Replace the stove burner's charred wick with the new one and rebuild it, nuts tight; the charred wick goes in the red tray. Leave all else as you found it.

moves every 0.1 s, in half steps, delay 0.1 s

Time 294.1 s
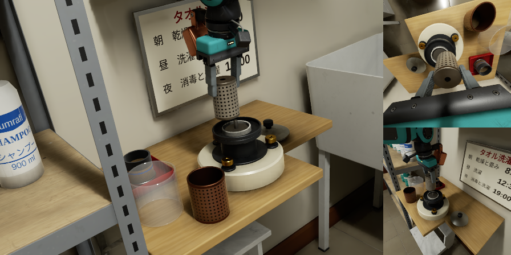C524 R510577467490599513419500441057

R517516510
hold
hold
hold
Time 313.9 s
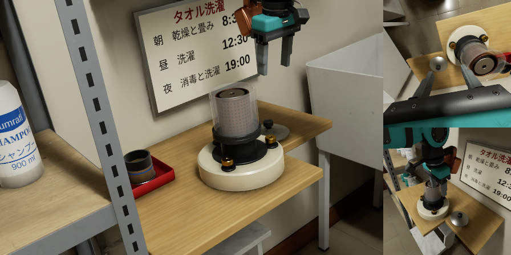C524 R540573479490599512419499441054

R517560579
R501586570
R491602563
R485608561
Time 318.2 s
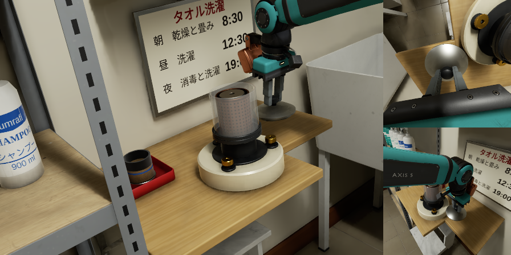C524 R541600500491599513419500441027

R514378426
R508378429
R498384432
R490396433
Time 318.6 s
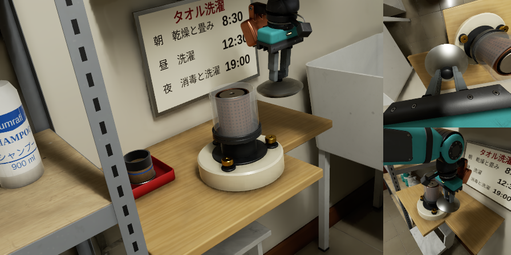C524 R543579487491599513419500441027

R472422433
R452448430
R420474437
R396488446
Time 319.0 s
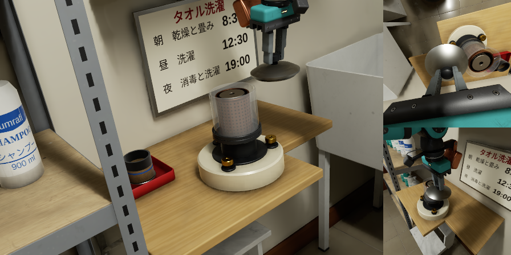C524 R537567476491599513419500441027

R382496461
R387498475
R412500485
R439504492
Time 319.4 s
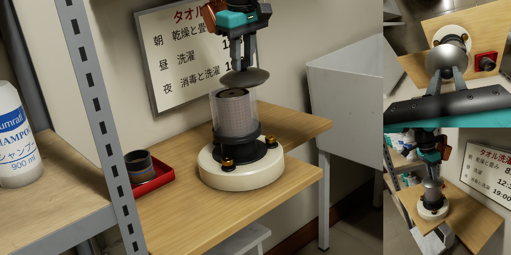C524 R518566469491599513419501441027

R469502495
hold
hold
hold
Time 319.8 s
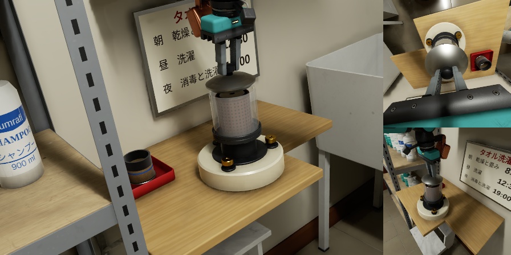C524 R512567469491599513419500441027

hold
hold
R503498500
hold
hold
R503496500
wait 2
R503506500
R503516500502500501500
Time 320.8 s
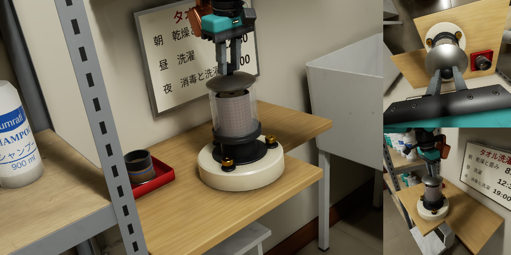C524 R512567469491599513419500441027

R503524500
R501524498
R501516498
hold
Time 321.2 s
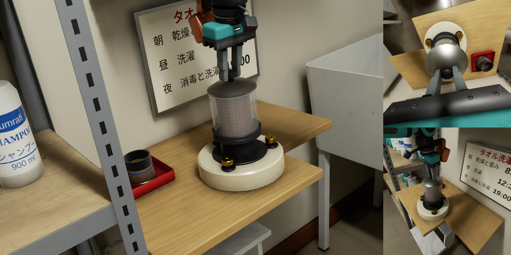C524 R513571469490599513419500441027

hold
R501500498500500500523
hold
hold
R503498500
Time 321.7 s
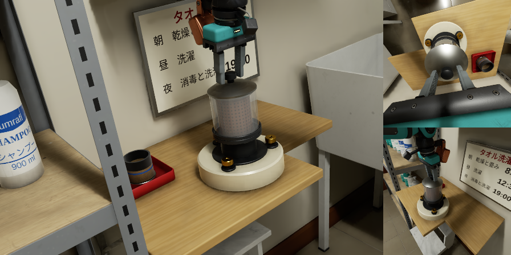C524 R512572469491599513419500441050

R503496500
R503480500
R502462497
R512444487497500498500
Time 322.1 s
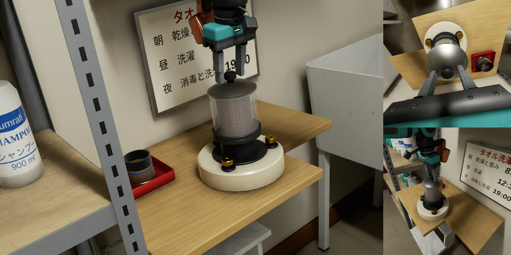C524 R513571469491599513419500441050

R528438471492500494500
R550444452487500491500
R566458437482500487530
R565472438482500487500
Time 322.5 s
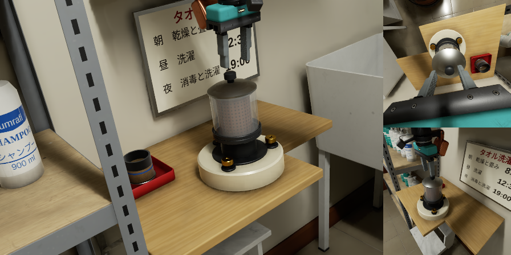C524 R518561464494599508419500441050

R551482451485500489500
R528490471
hold
R506496495498500499500
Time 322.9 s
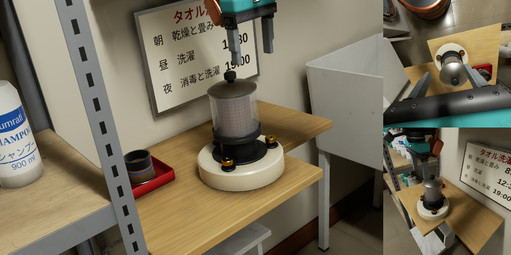C524 R526558456500600501419500441080

hold
hold
R501498498
hold
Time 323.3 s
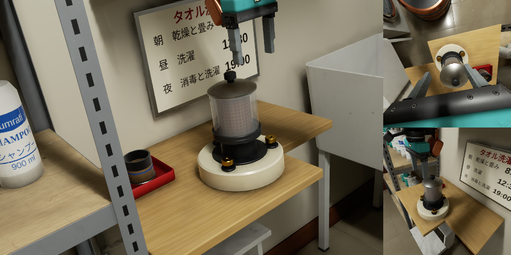C524 R526558456500600500419500441080

hold
hold
hold
hold
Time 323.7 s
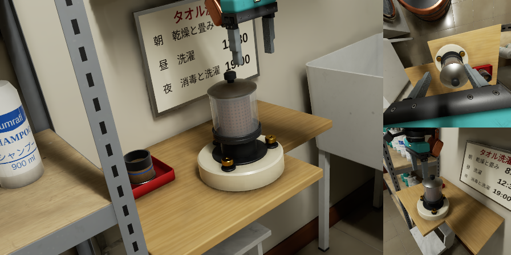C524 R526558456500600500419500441080

done
